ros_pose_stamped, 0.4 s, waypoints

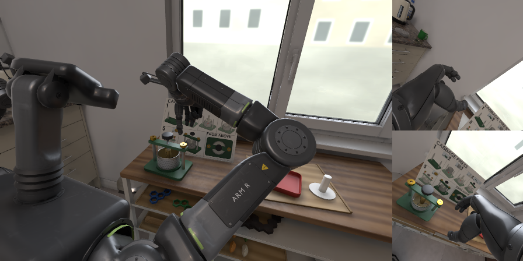R 491 -99 283, 0 0 -100, 100 2 0, 59, tips 15 10 124, 24 83 125, 6 85 125, -10 40 66, -21 39 59. L 472 394 377, 85 -50 -17, -51 -86 -3, 59, tips 15 -10 124, 24 -83 125, 6 -85 125, -10 -40 66, -22 -39 60. Base. Camera -25 -341 539, 84 33 -43, 38 -93 3
right_pose: {position: {x: 0.4910, y: -0.0986, z: 0.2835}, orientation: {x: -0.698, y: -0.716, z: 0.002, w: 0.001}}
right_gripper: {position: 0.0595}
right_thumb: {thumb_x: 0.0152, thumb_y: 0.0095, thumb_z: 0.1244}
right_index: {index_x: 0.0239, index_y: 0.0833, index_z: 0.1253}
right_middle: {middle_x: 0.0058, middle_y: 0.0848, middle_z: 0.1254}
right_ring: {ring_x: -0.0098, ring_y: 0.0399, ring_z: 0.0658}
right_little: {little_x: -0.0212, little_y: 0.0394, little_z: 0.0594}
left_pose: {position: {x: 0.4716, y: 0.3942, z: 0.3772}, orientation: {x: 0.735, y: -0.209, z: 0.625, w: 0.160}}
left_gripper: {position: 0.0594}
left_thumb: {thumb_x: 0.0152, thumb_y: -0.0095, thumb_z: 0.1244}
left_index: {index_x: 0.0239, index_y: -0.0832, index_z: 0.1253}
left_middle: {middle_x: 0.0061, middle_y: -0.0846, middle_z: 0.1253}
left_ring: {ring_x: -0.0098, ring_y: -0.0401, ring_z: 0.0662}
left_little: {little_x: -0.0216, little_y: -0.0393, little_z: 0.0596}
base: {forward: 0.0000, left: 0.0000, turn_left: 0.000}

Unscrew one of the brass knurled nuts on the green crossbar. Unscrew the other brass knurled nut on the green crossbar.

right_pose: {position: {x: 0.5097, y: -0.0916, z: 0.2729}, orientation: {x: -0.752, y: -0.660, z: -0.002, w: 0.000}}
right_gripper: {position: 0.0579}
right_thumb: {thumb_x: 0.0154, thumb_y: 0.0099, thumb_z: 0.1244}
right_index: {index_x: 0.0236, index_y: 0.0834, index_z: 0.1254}
right_middle: {middle_x: 0.0068, middle_y: 0.0833, middle_z: 0.1249}
right_ring: {ring_x: -0.0098, ring_y: 0.0409, ring_z: 0.0658}
right_little: {little_x: -0.0212, little_y: 0.0394, little_z: 0.0599}
left_pose: {position: {x: 0.4821, y: 0.3531, z: 0.3424}, orientation: {x: 0.653, y: -0.422, z: 0.613, w: 0.138}}
left_gripper: {position: 0.0580}
left_thumb: {thumb_x: 0.0155, thumb_y: -0.0099, thumb_z: 0.1243}
left_index: {index_x: 0.0236, index_y: -0.0833, index_z: 0.1254}
left_middle: {middle_x: 0.0061, middle_y: -0.0826, middle_z: 0.1253}
left_little: {little_x: -0.0206, little_y: -0.0393, little_z: 0.0596}
base: {forward: 0.0000, left: -0.0003, turn_left: 0.000}
